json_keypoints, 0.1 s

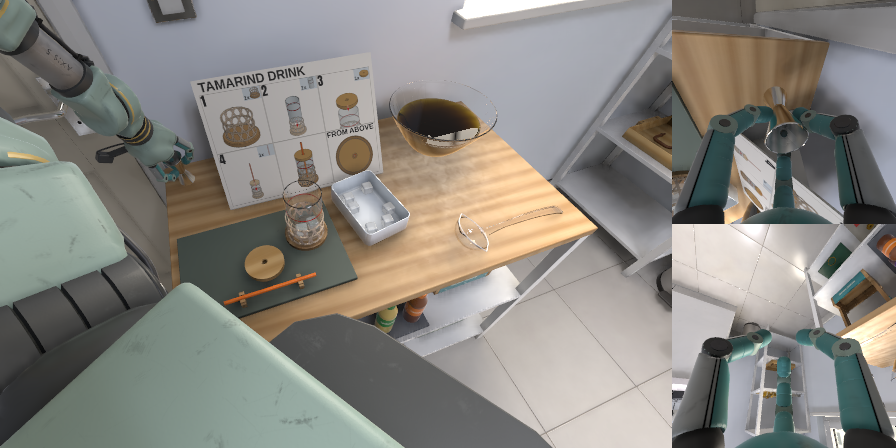R 449 -346 200, 42 -4 -91, 54 82 21, 34, tips 0 -25 146, 21 12 147, -22 13 147. L 339 672 125, 35 26 -90, -3 96 26, 25, tips 0 20 147, 19 -11 146, -17 -10 146. Base. Head 35 52. Camera 85 44 633, 50 35 -79, 57 -82 0
{"right": {"points": [398.4, -340.8, 308.7, 434.5, -367.5, 194.2, 463.3, -323.7, 205.6], "thumb": [0.0, -24.9, 146.5], "index": [21.2, 12.2, 146.8], "middle": [-21.7, 12.5, 146.5]}, "left": {"points": [297.7, 641.1, 232.7, 338.6, 694.0, 130.5, 340.1, 650.4, 118.6], "thumb": [0.0, 19.8, 146.5], "index": [19.3, -11.3, 146.4], "middle": [-17.0, -10.0, 146.1]}, "base": [0.0, 0.0, 0.000], "head": [0.609, 0.913]}

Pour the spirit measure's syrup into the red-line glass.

{"right": {"points": [398.2, -341.0, 308.6, 434.3, -367.7, 194.1, 463.1, -323.8, 205.6], "thumb": [0.0, -25.4, 146.7], "index": [21.6, 12.3, 146.9], "middle": [-21.4, 12.3, 146.9]}, "left": {"points": [319.6, 685.2, 217.1, 345.7, 725.2, 106.0, 350.4, 695.5, 100.6], "thumb": [0.0, 12.1, 143.2], "index": [8.2, -4.6, 141.1], "middle": [-6.5, -4.3, 141.2]}, "head": [0.609, 0.912]}
